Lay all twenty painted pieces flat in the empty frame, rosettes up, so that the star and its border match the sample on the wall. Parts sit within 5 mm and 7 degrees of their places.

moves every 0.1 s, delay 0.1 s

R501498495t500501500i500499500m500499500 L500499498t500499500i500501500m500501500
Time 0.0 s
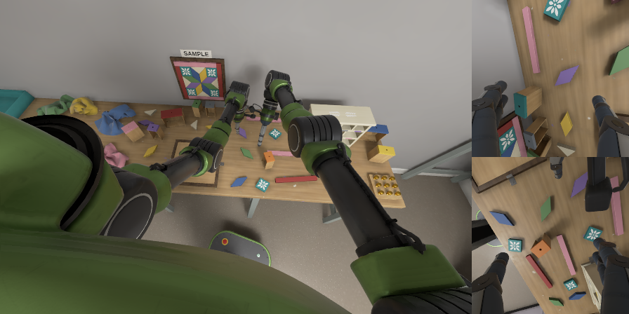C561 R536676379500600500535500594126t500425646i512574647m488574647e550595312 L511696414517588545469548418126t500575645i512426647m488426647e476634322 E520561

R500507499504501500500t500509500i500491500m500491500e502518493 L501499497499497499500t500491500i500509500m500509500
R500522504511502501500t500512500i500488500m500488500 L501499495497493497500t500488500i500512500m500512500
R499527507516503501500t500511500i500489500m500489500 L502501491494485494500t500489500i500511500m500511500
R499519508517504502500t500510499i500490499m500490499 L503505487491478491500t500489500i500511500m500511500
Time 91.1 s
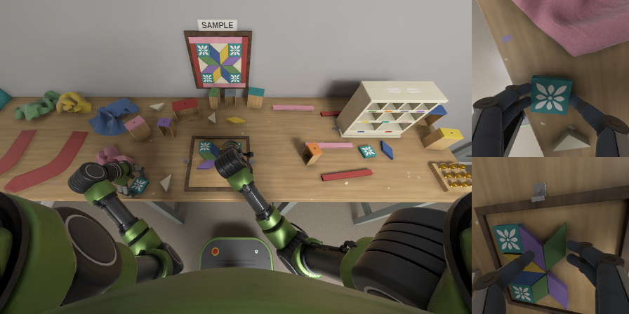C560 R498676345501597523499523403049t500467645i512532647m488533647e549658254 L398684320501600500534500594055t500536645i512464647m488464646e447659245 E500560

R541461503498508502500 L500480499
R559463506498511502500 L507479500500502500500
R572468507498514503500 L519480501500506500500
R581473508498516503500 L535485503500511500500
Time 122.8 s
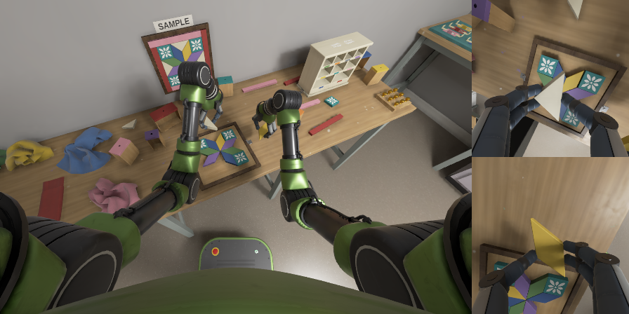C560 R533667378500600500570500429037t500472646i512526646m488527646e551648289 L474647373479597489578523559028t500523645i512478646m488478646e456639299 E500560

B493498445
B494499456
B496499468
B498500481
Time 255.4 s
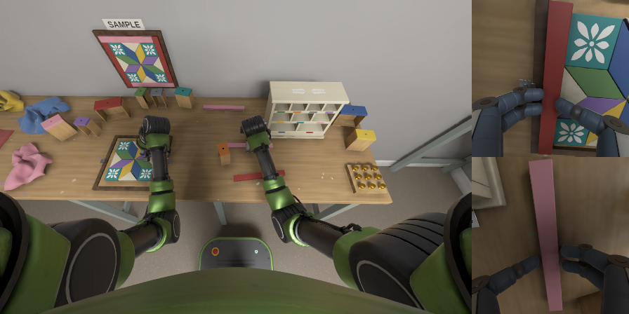C560 R519686371501600500498500400029t500476629i512522631m488523631e546653275 L414684353500600499400500501015t500515629i512483631m488483631e443655271 E500560

hold
hold
Li500506497m500504499
hold
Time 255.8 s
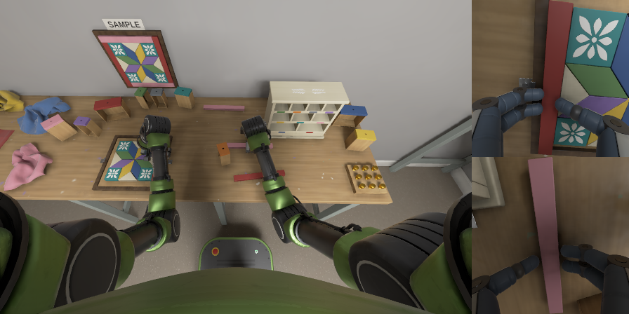C560 R519687371501600500498500400029t500476629i512522631m488523631e546653275 L414684353500600499400500502015t500515629i512483631m488483631e443655272 E500560

hold
Rt500505500i500494500m500495500 Lt500496498i500503498m500502499
Lt500499500i500501500m500501500
Rt500505500m500495500 Lt500501500i500499500m500499500
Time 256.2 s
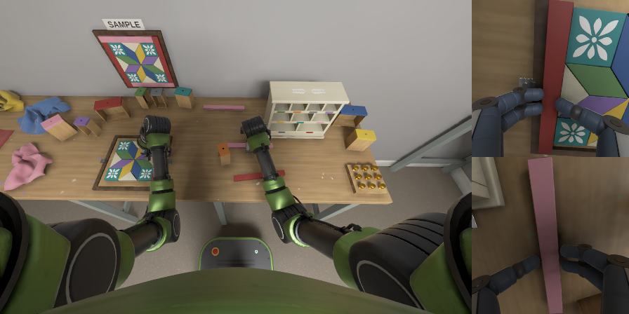C560 R519687371501600500498500400026t500478630i512520631m488521631e546653275 L414684354500600499400500502015t500515629i512483631m488483631e443655272 E500560

Rt500505500i500494500m500495500 L501498499t500503500i500497500m500497500
Rt500501500i500499500m500495500 Lt500505500i500495500m500495500
Ri500500499m500495500 Lt500507500i500495500m500495499
Rt500502499i500497498m500499499 Lt500506500
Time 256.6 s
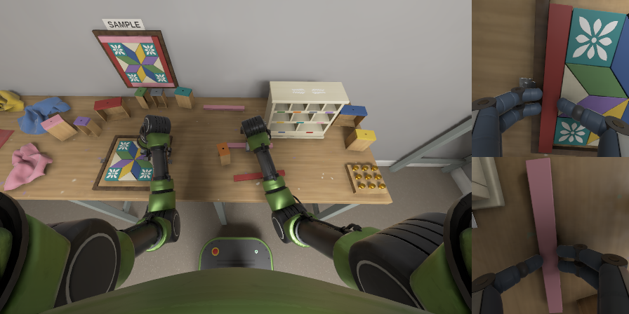C560 R519687371501600500498500400018t500482630i512517632m488517631e546653275 L415684354500600499400500501020t500517629i512481631m488481631e443655272 E500560

Rt500505498i500496498m500498498
hold
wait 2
Rt500503499m500497499 L500497499
Ri500496498 L500494499
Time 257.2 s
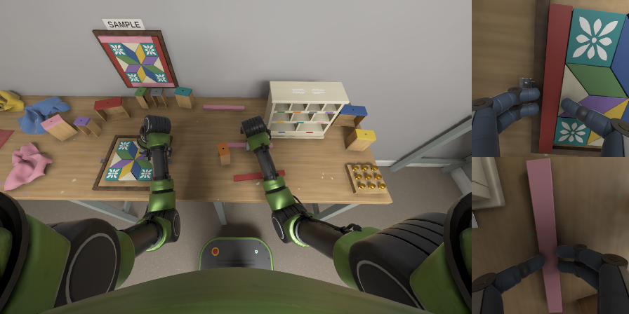C560 R519687372501600500498500400015t500484629i512516631m488516631e546653275 L415684354500600499400500502029t500523629i512477631m488477631e443655272 E500560

Rt500504498i500495498m500496498 L500490499
L501486499
L501481500
L503479498500501500500
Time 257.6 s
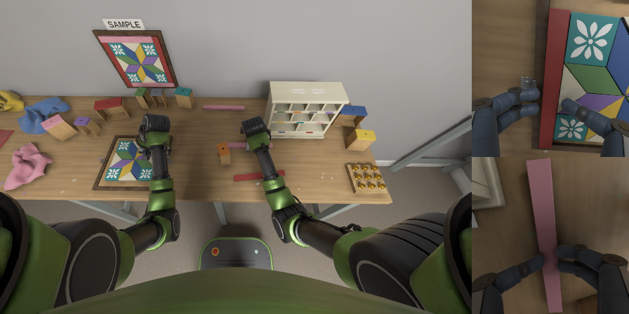C560 R519687372501600500498500400015t500484628i512516631m488516631e546653275 L414682353500600499400500501029t500523629i512477631m488477631e443654273 E500560

L508479492500502500500
R500499499 L516482485500505500500
R500498499 L526486477500508500500
R500497499 L534489472500511500500
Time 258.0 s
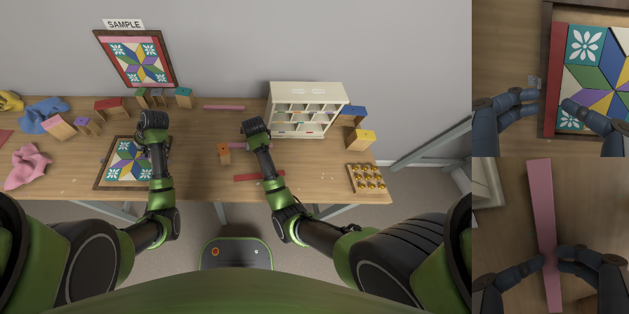C560 R519687371501600500498500400015t500484628i512516631m488516631e546653275 L417675352500600499400500504029t500523629i512477631m488477631e444654273 E500560

R501496499 L541491468500514500500
R501494500t500505498i500494498m500495498 L545493466501516500500
R501491500 L548494467501518500500
R500487500 L550496469501520500500
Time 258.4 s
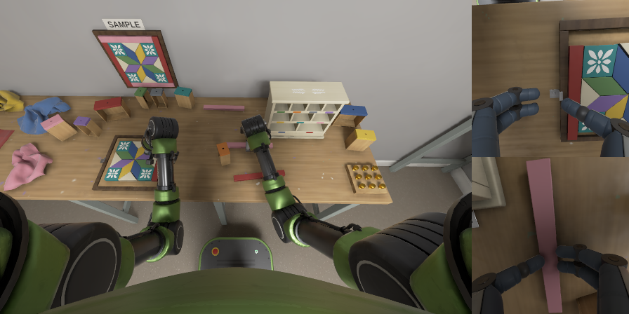C560 R519686371501600500498500400015t500484629i512516631m488516631e546653275 L429672342499600500402499518029t500523629i512477631m488477631e447657263 E500560

R500482499 L551496471500521499500
R500476499 L552497474499522499500
R500467499 L553498476499522499500
R500456499 L554499479499523499500
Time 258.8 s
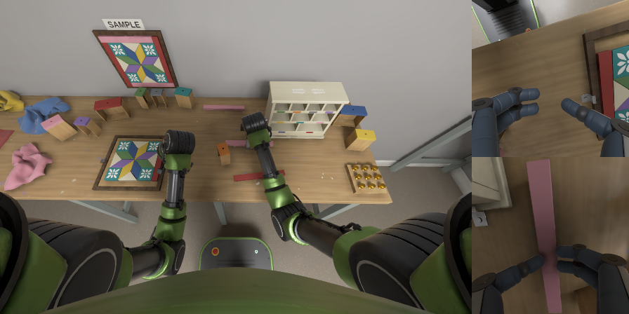C560 R519682372501600500498500400015t500483629i512515631m488515631e546652277 L443671334499600501407499537029t500523629i512477631m488477631e448659252 E500560

R500444498 L555500482499524499500
R505438492500502500500 L556500485499525499500
R516442477500507499500 L556501487499525499500
R529454461501512499500t500506496m500496498 L557501489500525499500
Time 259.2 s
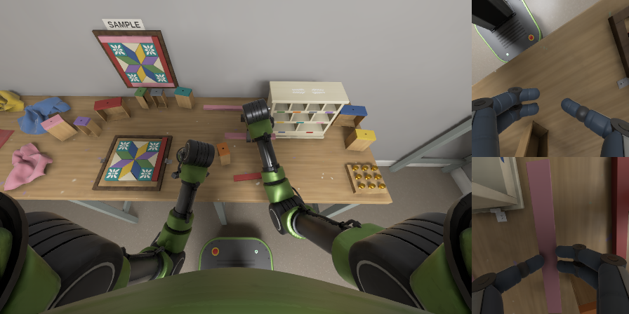C560 R519665371501600500498500400015t500483629i512515631m488515631e544650282 L463671327499600500423500563029t500523629i512477631m488477631e448659247 E500560

R541470446501517499500 L557501492500524499500
R550483439501521499500 L558502495500524499500
R555492436501524498500 L558503498500522499500
R559497438501527498500 L558504501500522499500
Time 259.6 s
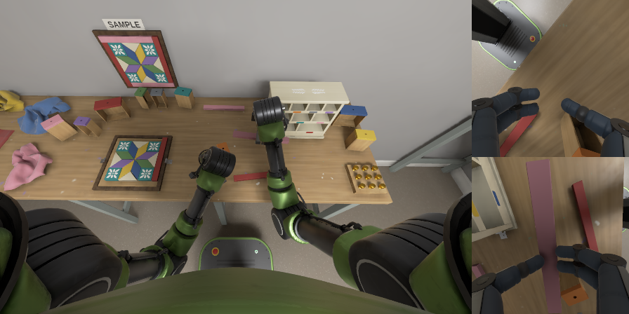C560 R530652357501600502482502402015t500483629i512515631m488515631e547653276 L482671324499600500443500582029t500523629i512477631m488477631e450659248 E500560

R561499441501530498500 L558504503501520499500
R564499444501533498500 L558505505501519499500
R566499448502536498500 L557507507501517500500
R568499453502539498500 L556508510500516500500
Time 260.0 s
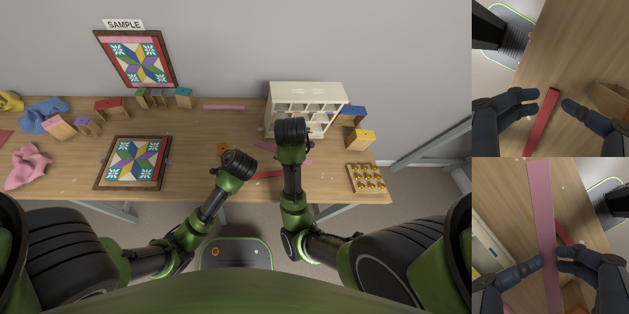C560 R547651340503600503456504410015t500483629i512515631m488515631e553657261 L499673325500600500462500592029t500523629i512477631m488477631e455658253 E500560

R570500459503542499500 L553510511500514499500
R572500466504544498500 L549511512500512499500
R574500474505545498500 L542512511500510499500
R575500482506544497500 L533513509501508499500
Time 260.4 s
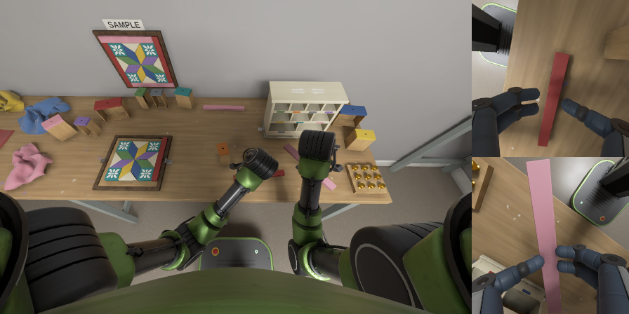C560 R569651325505600504422507438015t500483629i512515631m488515631e557659251 L517676328499600500479500598029t500523629i512477631m488477631e463656260 E500560

R575500489506542497500 L522513506
R571501494506538497500 L512511503501503499500
R563502495505533498500 L505507501
R550506495503527499500 L501504500
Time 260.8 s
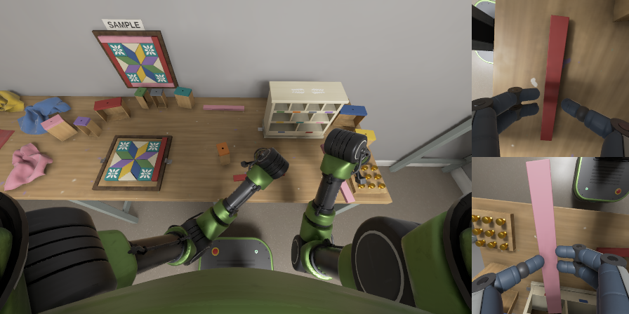C560 R596651319510599508401511488015t500483629i512515631m488515631e559658253 L528681331500600501488499599029t500523629i512477631m488477631e468655262 E500560

R532511496501518500500
R516514498499510501500 L499500499500500500500
R506511499499504501500
R501506499499502501500
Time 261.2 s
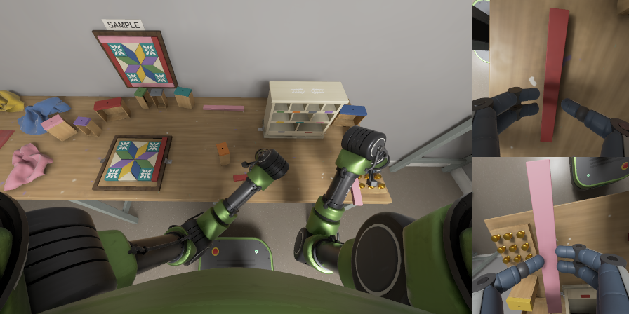C560 R609654318511599507401510512015t500483629i512515631m488515631e561658256 L529682331500600501488499599029t500523629i512477631m488477631e467655262 E500560

hold
hold
hold
hold
hold
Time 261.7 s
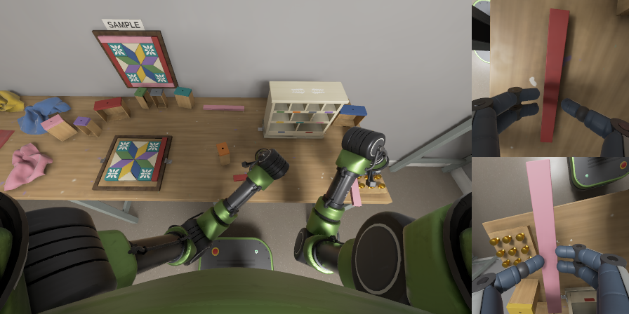C560 R610656318511599506401510514015t500483629i512515631m488515631e562658256 L529682331500600501488499599029t500523629i512477631m488477631e468655262 E500560

R498499500 L498499499
hold
hold
R498499499 L498500500
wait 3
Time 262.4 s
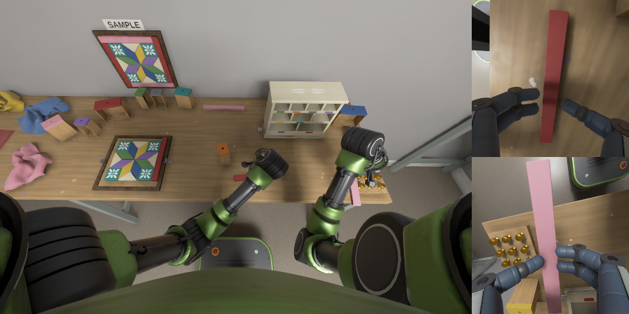C560 R610656319511599506401510514015t500483629i512515631m488515631e562658256 L528682332500600501488499599029t500523629i512477631m488477631e467655262 E500560

L499503499
L498508499500500499500
L498511500
L498512500
L499510500
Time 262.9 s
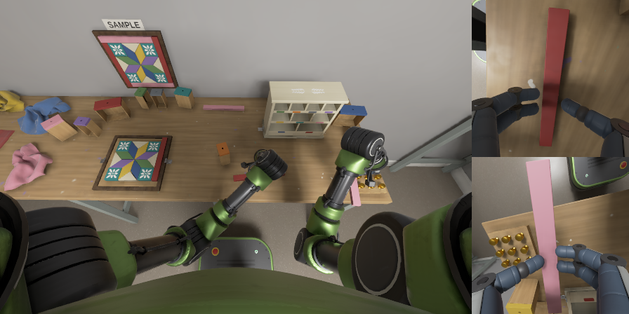C560 R609656319511599506401510514015t500483629i512515631m488515631e562658256 L528684332500600500488500599029t500523629i512477631m488477631e467655261 E500560

L499507499
L499504499
hold
hold
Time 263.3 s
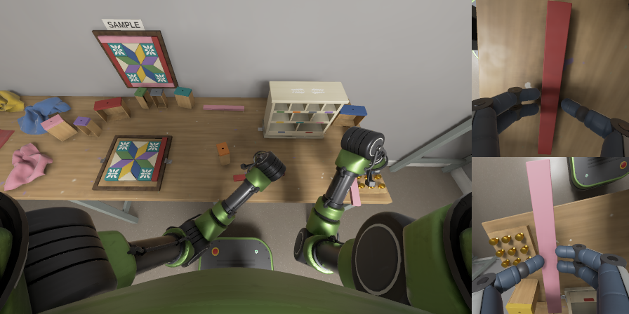C560 R610656319511599506401510514015t500483629i512515631m488515631e562658256 L528687332501600500488500599029t500523629i512477631m488477631e466655261 E500560

hold
Lt500496500i500505499m500504500
Lt500495500i500506499m500505500
hold
Lt500495500i500505500m500505500
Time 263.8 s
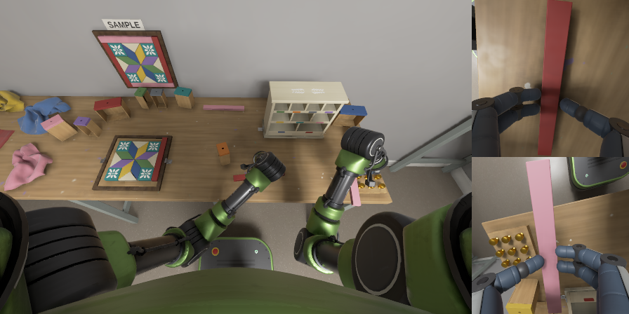C560 R610656319511599506401510514015t500483629i512515631m488515631e562658256 L528687332501600500488500599024t500521629i512480631m488480631e466655261 E500560

Lt500495500i500505500m500505500
Lt500500501i500499500m500505500
Lt500499499i500501499m500501499
Lt500497498i500502498m500502498
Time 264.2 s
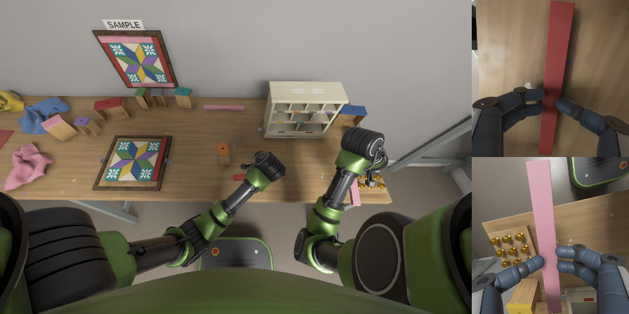C560 R610656319511599506401510514015t500483629i512515631m488515631e562658256 L528687332501600500488500599017t500517630i512483631m488484631e466655261 E500560

hold
Li500503499
Lt500497499m500503499
hold
Lt500496499i500504499m500504499
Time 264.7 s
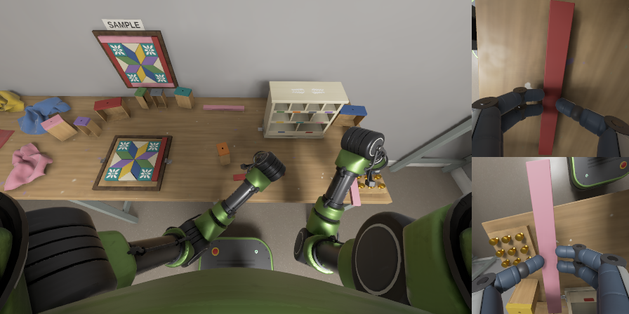C560 R610656319511599506401510514015t500483629i512515631m488515631e562658256 L528687332501600500488500599015t500516628i512483630m488483630e466655261 E500560

hold
Lt500495498i500505498m500505498
Rt500506497i500494496m500497499
L499499499
L499498499
hold
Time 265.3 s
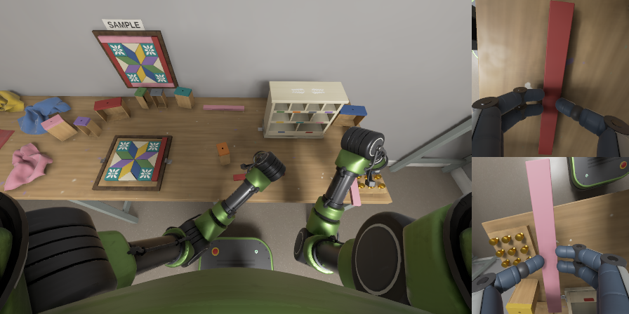C560 R610656319511599506401510514015t500483629i512515631m488515631e562658256 L528687332501600501488500599015t500516629i512484631m488484631e466655261 E500560

L500496499
L500494499
L500492499
L499489499
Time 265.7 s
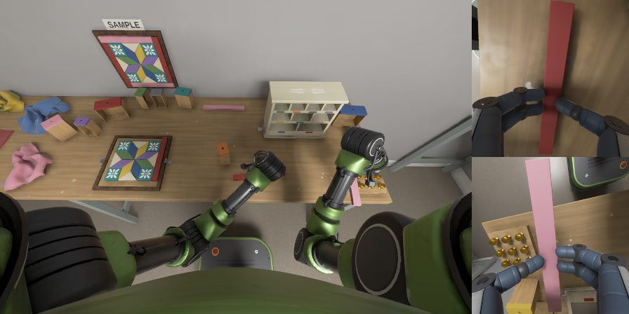C560 R610656319511599506401510514015t500483629i512515631m488515631e562658256 L528686332501600500488500599015t500516629i512484630m488484631e466655261 E500560

R494497501501498499500 L499484499
R487495503501495499500 L499478499
R476494508501491498500 L498469500
R467494512500488498500 L496461501499499500500
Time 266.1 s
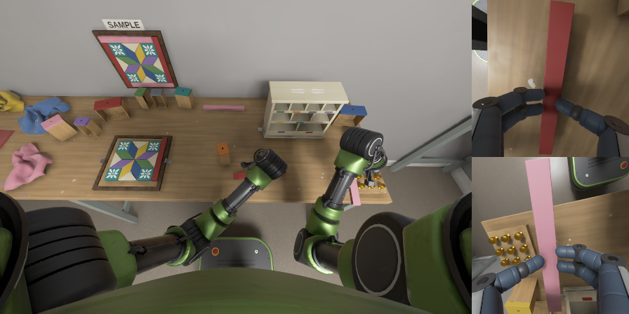C560 R609656319511599506401510513015t500483629i512515631m488515631e561658256 L528683332501600500488500599015t500516629i512484630m488484631e467655262 E500560

R456494516500485497500 L489452506499497500500
R449494519500482497500 L479447512500493500500
R443494521500480498500 L462451522500488500500
R441494521500479498500 L447458530500482500500
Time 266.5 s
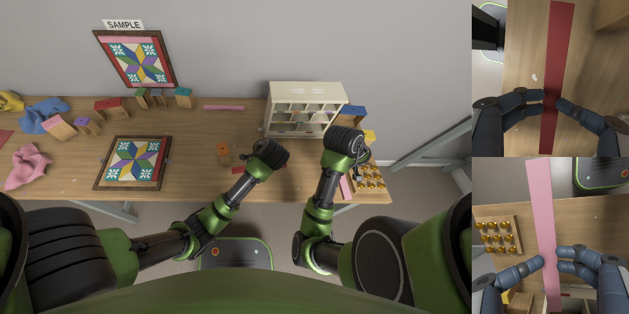C560 R598654323513599508401513499015t500483629i512515631m488515631e559658255 L526670333501600500487500599015t500516629i512484630m488484631e471653266 E500560

R441494522500479499500 L436469537500479500500
R441494522500480499500 L432477540500477501500
R441495522500480500500 L430484542500476501500
R441495521499481500500 L430487542500475501500
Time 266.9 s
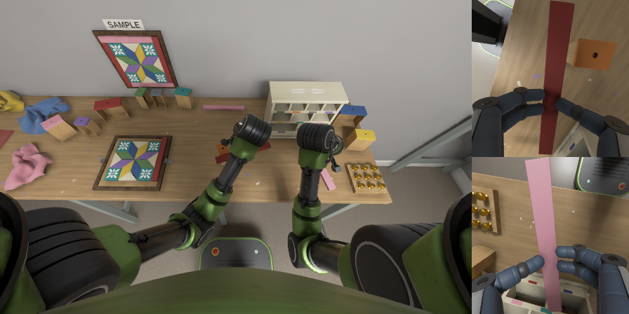C560 R577652332513599511405516473015t500483629i512515631m488515631e556658257 L507656345501600500465500593015t500516629i512484630m488484631e470651274 E500560

R442495522499481500500 L429490542500476500500
R442495522499482500500 L429492542500476500500
R442495522499483501500 L428493543500477500500
R441495522499484502500 L429494543500477501500
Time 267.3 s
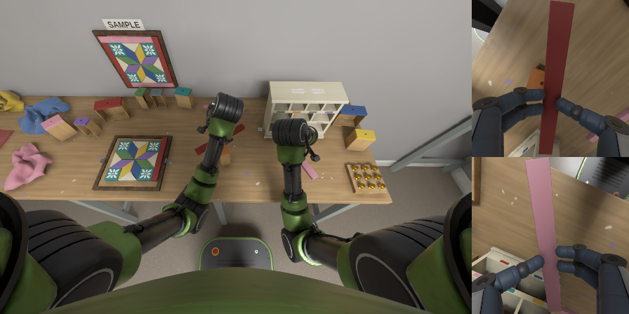C560 R560651338512599512412516456015t500483629i512515631m488515631e552657262 L487652357501600500443501582015t500516629i512484630m488484631e465649283 E500560

R441495522499485502500 L429494543500478501500
R442496522498486502500 L429495542501479501500
R442496522498487502500 L429495542501480501500
R442496522497488502500 L429495542501480501500
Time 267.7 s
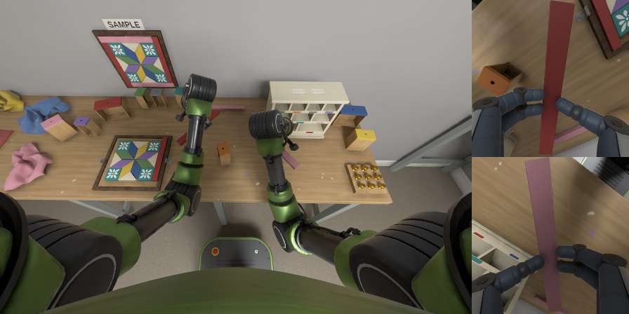C560 R541650346508599512421514440015t500483629i512515631m488515631e546654270 L464651372501600499424501565015t500516629i512484630m488484631e458644294 E500560

R442495522497489502500 L429496543500481501500
R443495522497490502500 L429496543500482500500
R443495522496492502500 L429496543501483500500
R443496522495493503500 L431496541501483500500
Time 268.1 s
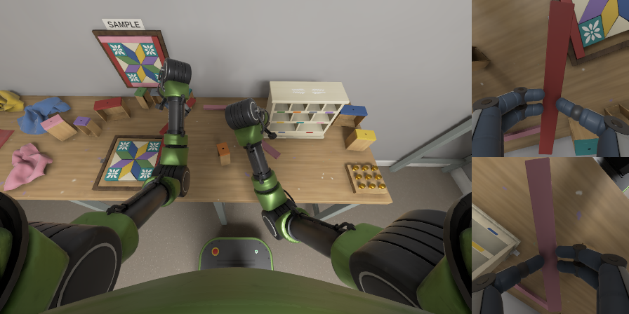C560 R520649355505599509431510428015t500483629i512515631m488515631e537650279 L437650388501600499410501544015t500516629i512484630m488484631e450636306 E500560

R443496522494494503500 L437496538501485501500
R444496522494494502500 L445497533501488501500
R449496520495495502500 L459497524501491501500t500494497i500505498
R455496517497495502500 L473497516501494501500
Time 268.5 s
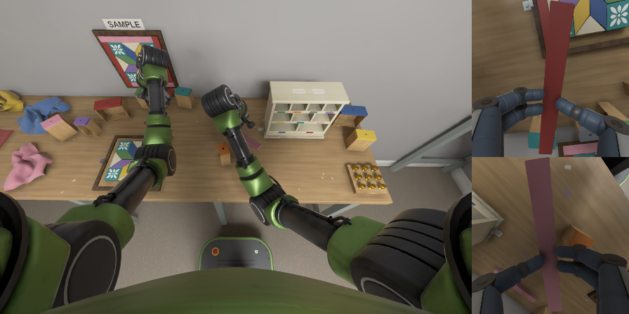C560 R501648362502600503436504423015t500483629i512515631m488515631e528642288 L416649401501600499404501527015t500516629i512484630m488484631e440624317 E500560

R467497512 L486497508
R478497507500497501500
R489498503
hold
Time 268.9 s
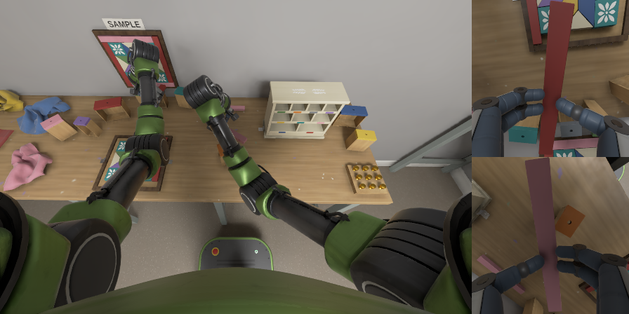C560 R488647367501600500440501420015t500483629i512515631m488515631e521636293 L409649406501600500402501522015t500516629i512484631m488484631e437619320 E500560

R499499500
hold
hold
L501499499
hold
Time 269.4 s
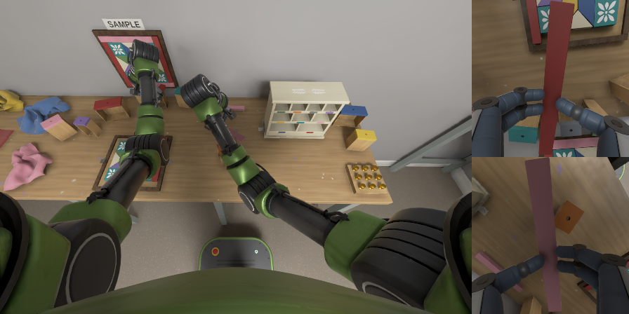C560 R486647368501600500441501420015t500483629i512515631m488515631e520635294 L409649406500600500402500522015t500516629i512484631m488484631e437619320 E500560

R502499499
R503499499
R504499499
hold
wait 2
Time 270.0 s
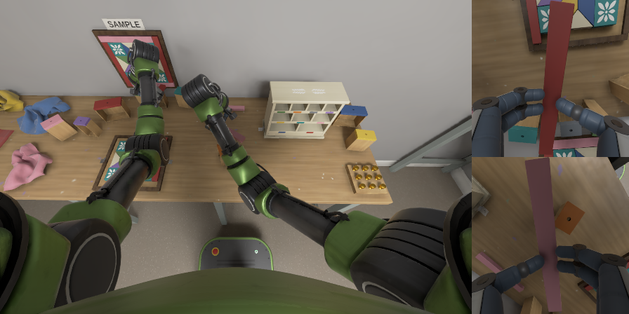C560 R487647368501600500441501420015t500483629i512515631m488515631e520635293 L409649406500600500402500522015t500516629i512484631m488484631e437619320 E500560

Ri500495497
B500501505
B499504516
B498508530
B497511543
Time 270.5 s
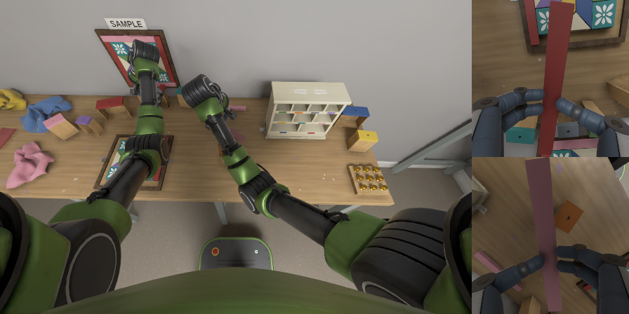C560 R487647368501600500441500420015t500483629i512515631m488516631e519635293 L408649406500600500402500522015t500516629i512484631m488484631e436619320 E500560

B496514555
R498499498 B495517565
B494519572
B494519576
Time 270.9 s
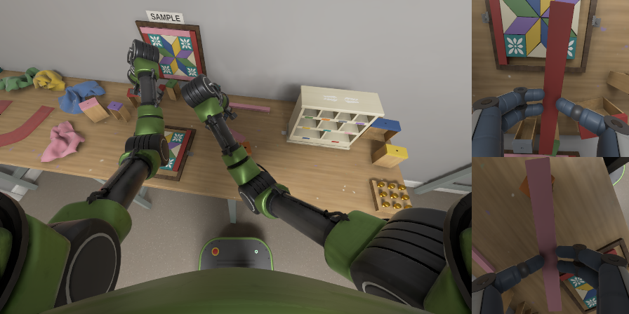C560 R487647367501600500441500420015t500483629i512515631m488516631e520635293 L408649406500600500402500522015t500516629i512484631m488484631e436619320 E500560

B493519578
L502498498 B493519577
B494519574
B495517568
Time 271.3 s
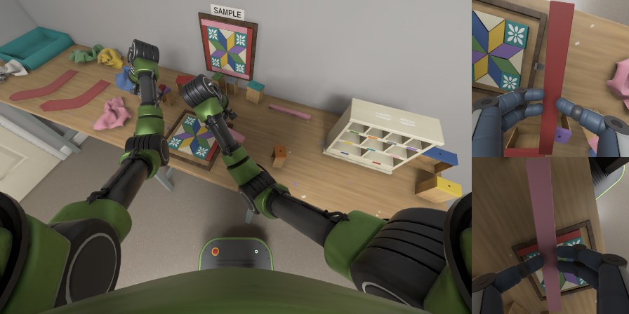C560 R487647367501600500441501420015t500483629i512515631m488516631e518635293 L409649406501600500402501522015t500516629i512484631m488484631e433619317 E500560

B496515560
B496512550
B497509538
B498506524
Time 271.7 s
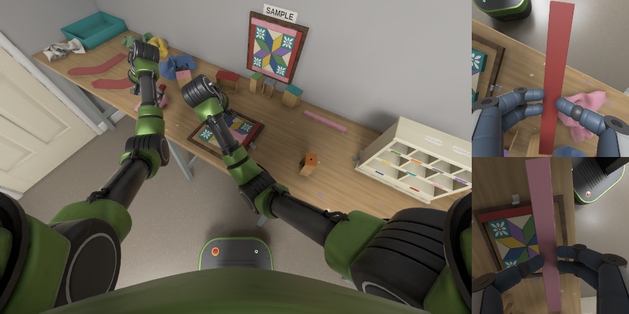C560 R487647368501600500441501420015t500483629i512515631m488516631e521635293 L409649406501600500402501522015t500516629i512484631m488484631e438619320 E500560

hold
hold
hold
R501505499 B500500501
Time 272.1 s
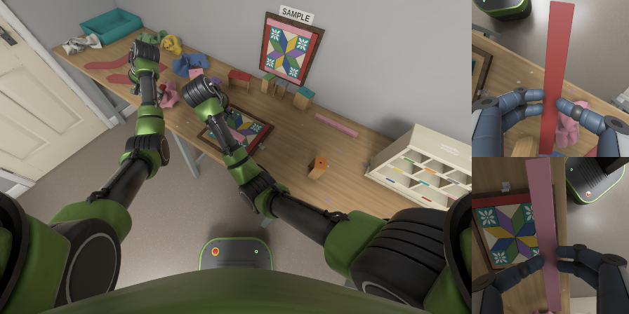C560 R487647368501600500441501420015t500483629i512515631m488516631e521635294 L409649406501600500402501522015t500516629i512484631m488484631e437619320 E500560

R499512498
R499526498
R500537498
R502549499500500501500
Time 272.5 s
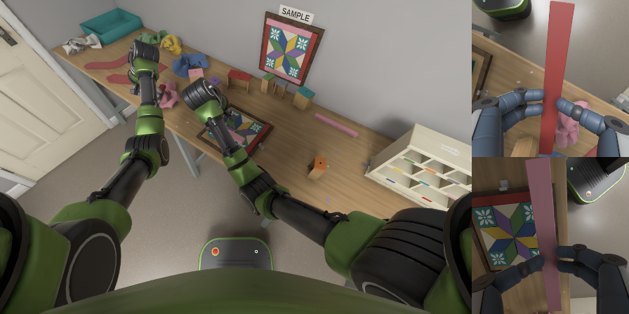C560 R487649368501600500441501420015t500483629i512515631m488516631e521636292 L408649406500600500402500522015t500516629i512484631m488484631e437619320 E500560

R502556499
R502555499
R501549498
R501537498
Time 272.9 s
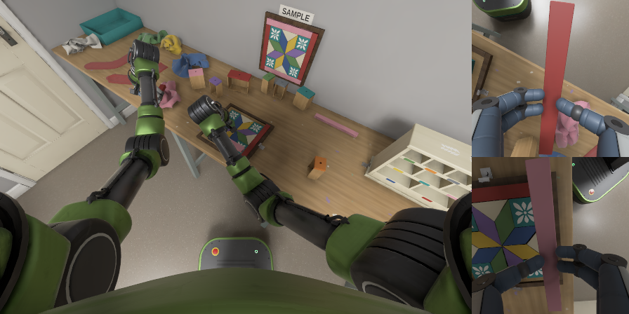C560 R487668368500600500441500420015t500483629i512515631m488516631e525641288 L409649406500600500402500522015t500516629i512484631m488484631e437619320 E500560

R501526498
R501515499500500501500
hold
Ri500495498m500496498
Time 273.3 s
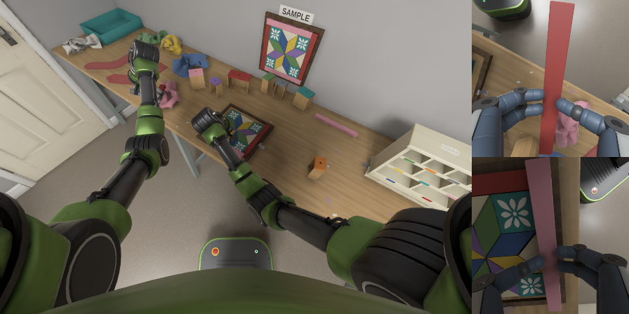C560 R487678368500600500441500420015t500483629i512515631m488516631e526643285 L409649406501600500402500522015t500516629i512484631m488484631e437619320 E500560

R501500499
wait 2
R501500499
R502502499
R502505499501500499500
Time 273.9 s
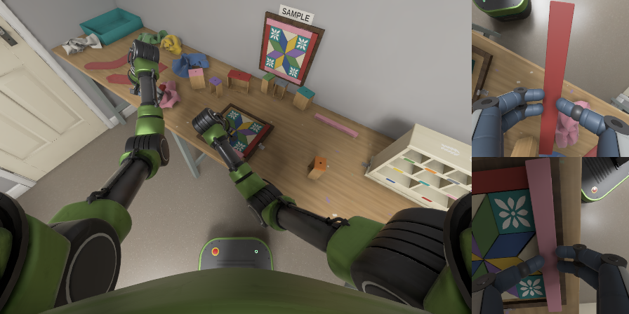C560 R487679368500600500441500420015t500483629i512515631m488516631e527643285 L409649406500600500402500522015t500516629i512484631m488484631e437619320 E500560

R502506499
R501506499
R501506499
R502504500
